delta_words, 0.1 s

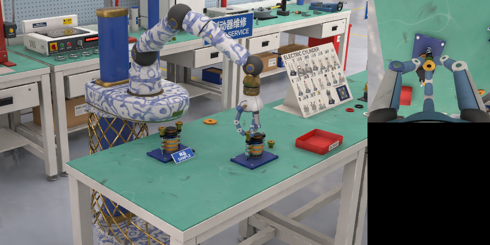R 248 720 1828, -1 100 0, -47 0 88, 21, tips 0 -18 146, 17 9 147, -17 9 146. Base. Camera 848, 0 35 94, 100 -1 0

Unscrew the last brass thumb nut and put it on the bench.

R up 1 away 1 ccw 23 close 13t500499500i500501500m499500500 B500500500
